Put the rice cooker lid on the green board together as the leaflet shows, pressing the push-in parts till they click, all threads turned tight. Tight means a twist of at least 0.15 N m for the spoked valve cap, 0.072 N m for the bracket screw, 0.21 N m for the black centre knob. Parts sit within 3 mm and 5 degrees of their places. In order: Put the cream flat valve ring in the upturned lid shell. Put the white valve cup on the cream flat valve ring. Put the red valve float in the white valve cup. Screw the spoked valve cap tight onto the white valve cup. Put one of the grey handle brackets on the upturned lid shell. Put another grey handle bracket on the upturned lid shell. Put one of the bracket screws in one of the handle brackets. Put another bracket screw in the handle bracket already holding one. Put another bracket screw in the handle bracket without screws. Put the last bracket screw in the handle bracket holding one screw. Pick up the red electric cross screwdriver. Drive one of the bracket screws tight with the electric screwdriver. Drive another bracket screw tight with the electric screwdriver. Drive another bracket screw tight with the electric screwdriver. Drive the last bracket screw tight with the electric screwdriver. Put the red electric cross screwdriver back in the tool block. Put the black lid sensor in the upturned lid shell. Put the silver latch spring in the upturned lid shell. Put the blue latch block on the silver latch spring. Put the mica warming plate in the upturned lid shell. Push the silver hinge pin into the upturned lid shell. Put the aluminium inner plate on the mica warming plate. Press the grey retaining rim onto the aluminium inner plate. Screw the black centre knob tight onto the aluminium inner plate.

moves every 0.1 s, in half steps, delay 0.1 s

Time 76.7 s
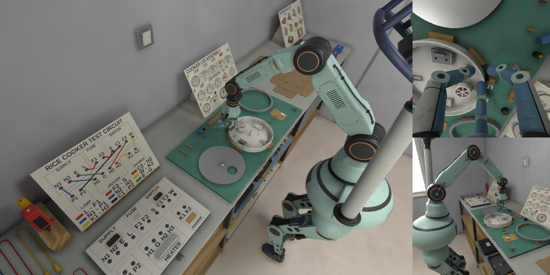C548 R532718464498600497467502594025t500480647i518510647m482511647e590599431

R469500527501588497500
R471500526501588497500
R473500525501586497500
R472500524502582499500
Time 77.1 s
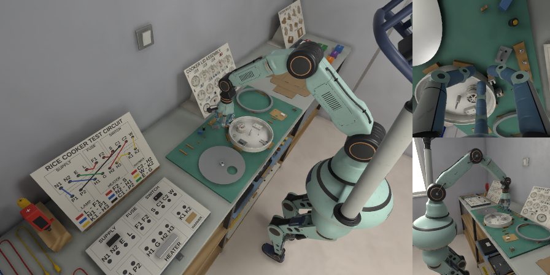C548 R526717470499600498526502597025t500480647i518510647m482511647e586605433

R476500519502572499500
R480502517500562500500
R485514515500548500500
R489524510502534499500
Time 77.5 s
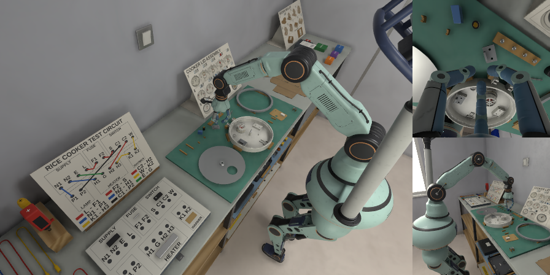C548 R521718474500600499570501571025t500480647i518510647m482511647e584610435

R494528505502520499500
R496526502
R500516500
hold
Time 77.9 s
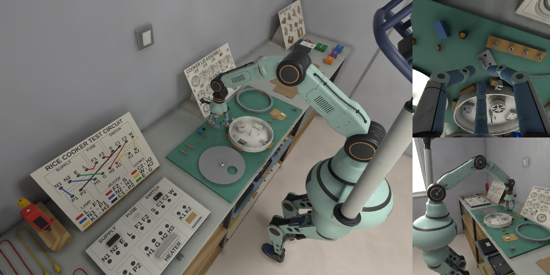C548 R520724475500600499579500562025t500480647i518510647m482511647e582614436

R500500500
hold
R500502500
R499510498
R499520498
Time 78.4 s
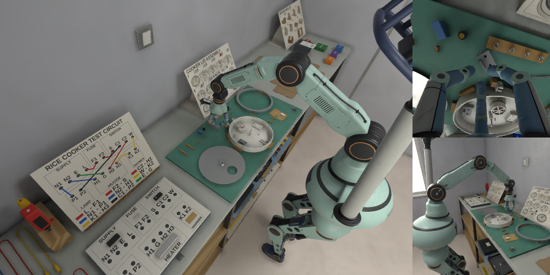C548 R520724475500600500579500562025t500480647i518510647m482511647e582614436

R497528499501502502500
R498532501
R500530500
R500524500
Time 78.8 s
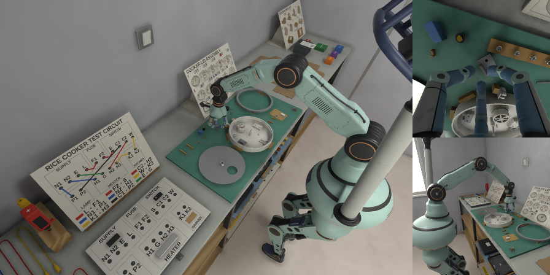C548 R520730475500600500579500561025t500480647i518510647m482511647e580618437

R500512500
hold
hold
Rt500505500i496498500m504497500
hold
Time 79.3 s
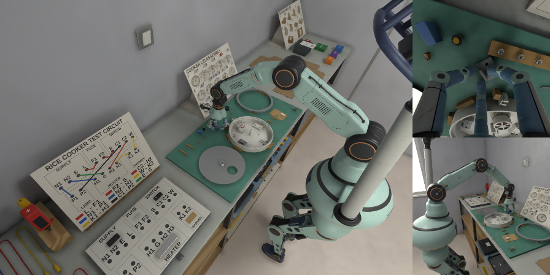C548 R520733475500600500579500561024t500480647i517510646m482510647e580619437

Rt500505500i496498500m505497500
Rt500505500i502501500m505497500
Rt500505500i502501500m505497500
Rt500505500m505497500
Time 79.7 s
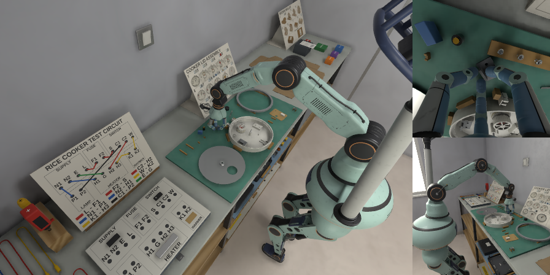C548 R520733475500600500579500561014t500487647i515509646m488507647e580619437

Rt500505500m505497500
Rt500501500m505497500
Rt500499500m506497500
Rt500503498i498498499m504498497
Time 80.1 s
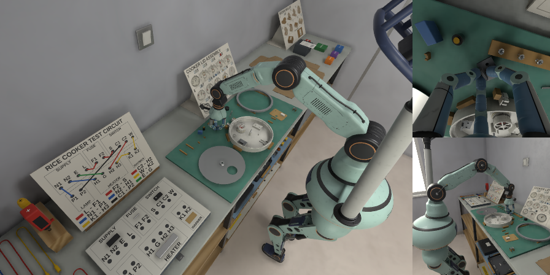C548 R520733475500600500579500561009t500490647i516509646m493504648e580619437

Rt500507497i493496497m507497495
Rt500508497i492496497m507497495
Rt500507497i493496497m508496495
Rt500505498i495497498m506496496
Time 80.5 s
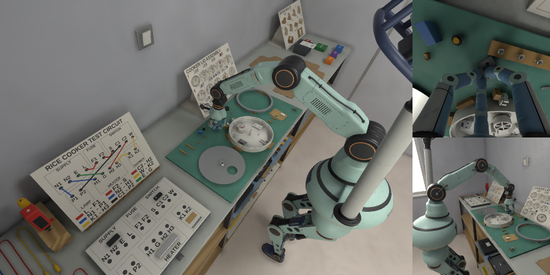C548 R520733475500600500579500561003t500493646i513507645m495504646e580619437

hold
hold
R500488500
R502474499
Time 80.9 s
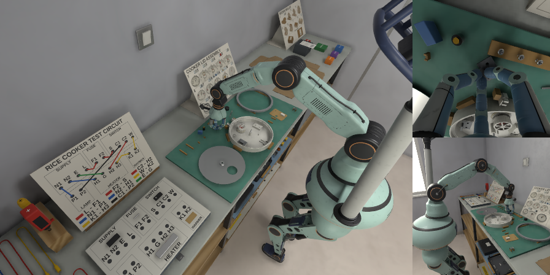C548 R520732475500600500579500561003t500493646i513507645m495504646e580618437

R504452500500496500500
R507436501500492500500
R520446503502478499500
R536468504503462496500
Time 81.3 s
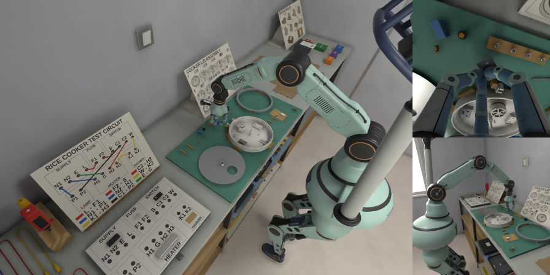C548 R522721475499600501574500568003t500493646i513507645m495504646e584610435

R548486506503446496500
R558496508504434498500
R567500508505426497500t500506497i494497497m508495495
R573500510506420495500i493496496m509494494
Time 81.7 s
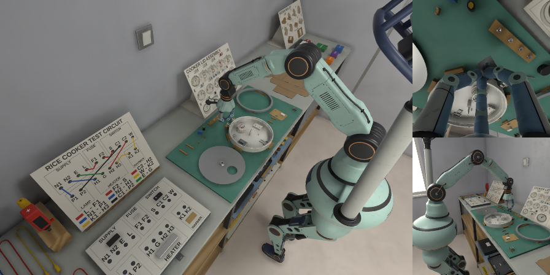C548 R535719477500600504535496594003t500493646i513507645m495504646e590602435

R577500510507416492500t500507496i492495496m510494494
R577500510506416490500
R577500510506414490500
R575500511505416488500
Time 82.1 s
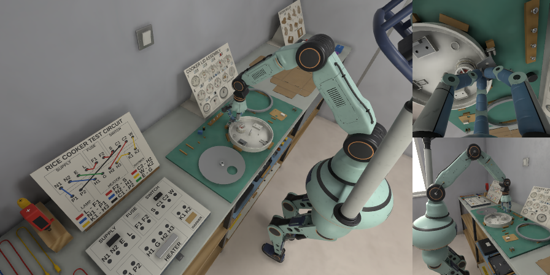C548 R552719479501600510471491595002t500494646i512507645m495504646e598594434

R575500511504416487500
R575500511504416487500
R573500510504420487500
R566500506503428487500
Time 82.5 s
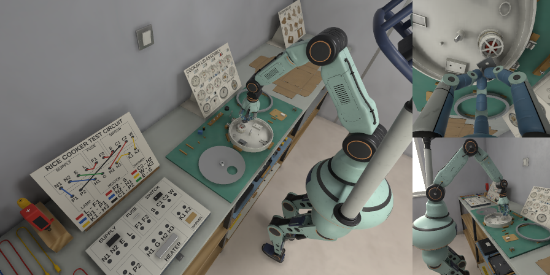C548 R566719481502599514424493565002t500494646i512507645m495504646e605589434

R557500506503438487500
R548502506503448489500
R539512505503458492500
R529524503501470493500
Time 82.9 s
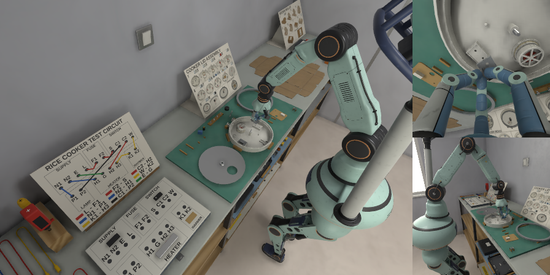C548 R579720483503598518402499522002t500494646i512507645m495504646e609586434

R514528502500484496500
R504526500501494497500t500504498i496498498m506495496
R500516500
R500508500
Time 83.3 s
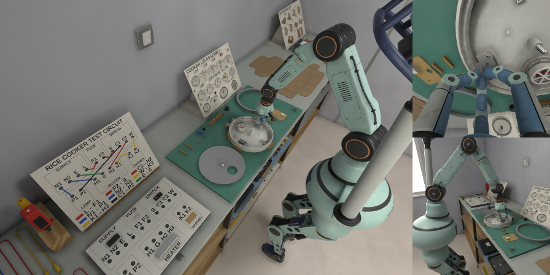C548 R581725483504598518401501514003t500493646i512507645m495504646e607589437

hold
hold
hold
R501502502499502503500
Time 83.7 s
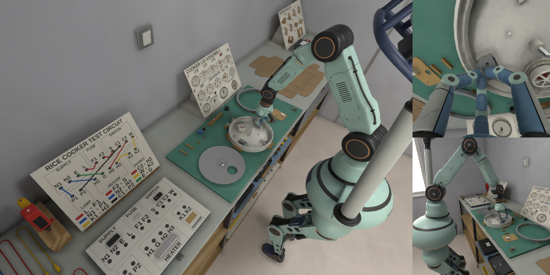C548 R581726483504598518401501514003t500493646i513507645m495504646e607589437

R502506504497504504500
R502508504497504506500
R502506504498504505500
R501504502499502503500
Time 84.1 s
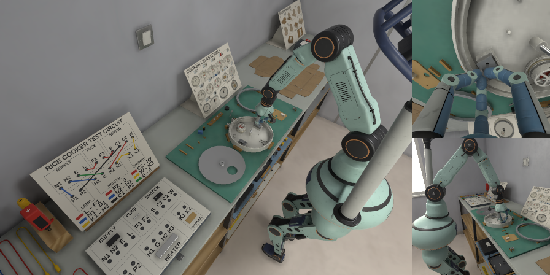C548 R581727484501599517402498517003t500493646i513507645m495504646e608590439

hold
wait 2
R501502497
R501506497498502501500
R501506497
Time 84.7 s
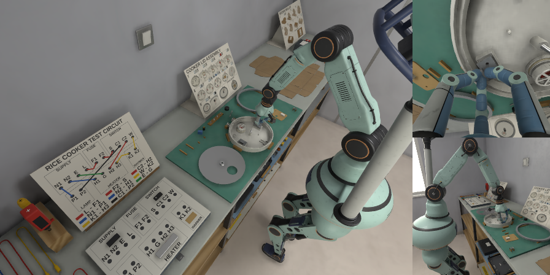C548 R581727484500599516402497518003t500493646i513507645m495504646e608590439

R502506499
hold
R504502498
R503500496499500498500
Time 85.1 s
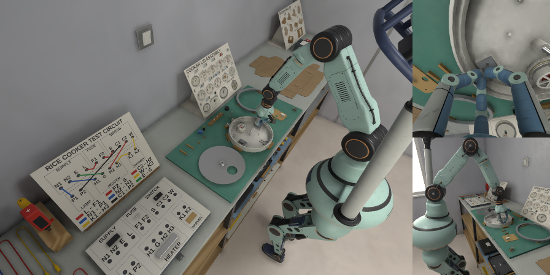C548 R582728484500599516402497518003t500493646i513507645m495504646e608591440

R501500497497500495500
R500502500495500491500
R500504500493500490500
R497504499495500494500t500506497i495496498m508495495
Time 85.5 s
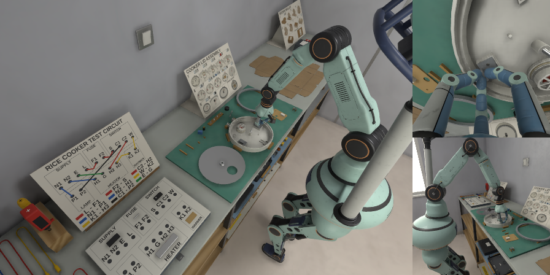C548 R582729483505599512402503518003t500493646i512508645m494504646e606592440

R496502497495500496500i494495497m509494494
R499502498496500497500t500507496i493495496m510494493
R499502498496500502500
R499502498
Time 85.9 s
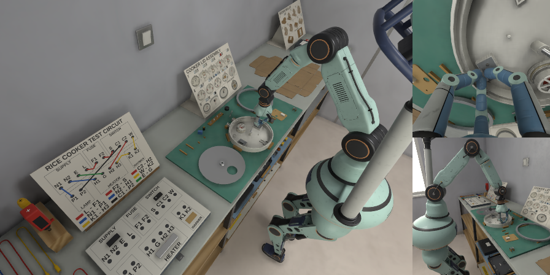C548 R581729483507599509402505518002t500494646i511507644m494504646e606593441

Rm510494494
hold
hold
Rt500505497i494496497m508495495
Rt500499499i498498500m501499498
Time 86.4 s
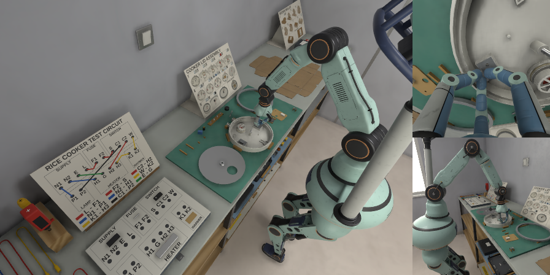C548 R581729483506599509402504518002t500493646i511507644m494504646e606593441

Rt500492501i502500502m494503500
Rt500491501i503501502m492505501
Rt500491501m492505501
Rt500493501i503501502
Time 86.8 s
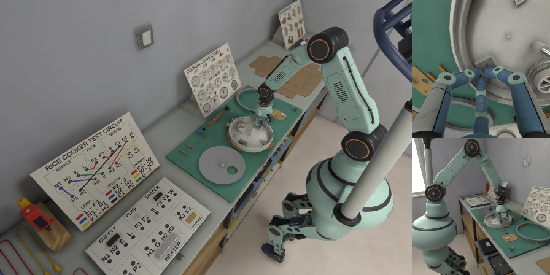C548 R581729483506599509402504518012t500486646i513508646m488507646e606593441

Rt500494502i503501502m496502501
Rt500495502m497502501
Rt500493501i505503501m495503501
R501500502t500493501m495503501
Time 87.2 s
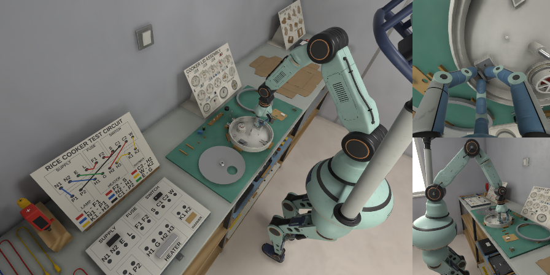C548 R581729483506599509402504518017t500483646i514508647m485509646e606593441

R501498502t500491501i507504501m493503501
R501494502i506504501
R501492502t500493501i503502500
R501492502t500497501i497499499m498500500
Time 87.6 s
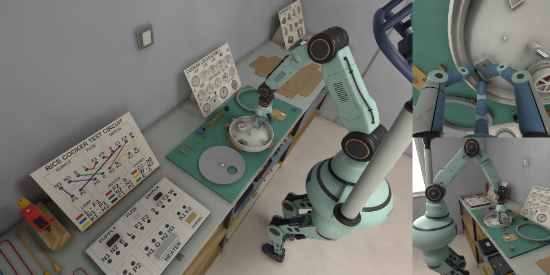C548 R581728483506599509402504518031t500476646i520512647m480512647e606592440

R503494501t500504499i492495497m506496498
Rt500509497i488493495m512493495
Rt500510496i488493494m513493494
Ri492496496m509495496
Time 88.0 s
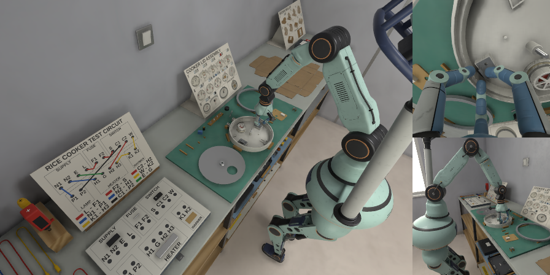C548 R581727483506599509402504518011t500484644i510506643m489506643e607592440

Rt500496503i508504504m493504504
R500492500i510506505
R500480500m491505504
R500466500496500502500
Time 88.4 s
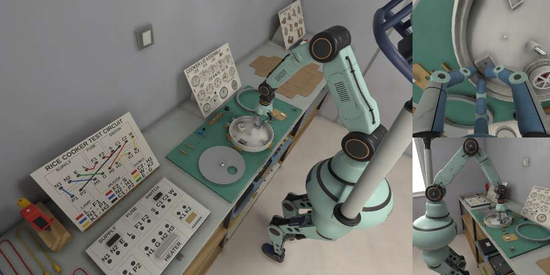C548 R581725483506599509402504518022t500480647i516509646m484509646e608590439

R501456502489500506500
R501460502486500507500
R501478502488500508500
R498490501492500506500
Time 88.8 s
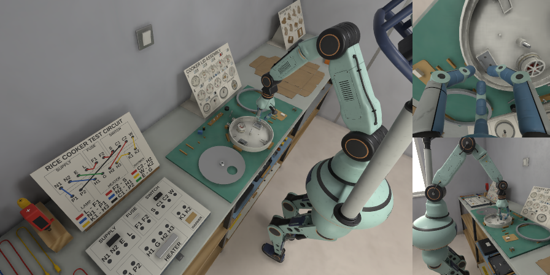C548 R581717483501600501402501518024t500480647i517510646m482510647e612587438

hold
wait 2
Rt500497501i503502501m497502501
Rt500482505i516509505m485509505
Rt500461505i530517505m471517505
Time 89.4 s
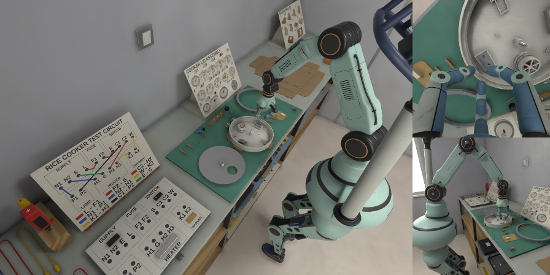C548 R581717483500600500402500518033t500475649i521512648m479512648e612587438

Rt500455502i544525501m456525501
Rt500459496i539522496m461522496
Rt500474494i527516494m473516494
Rt500486496
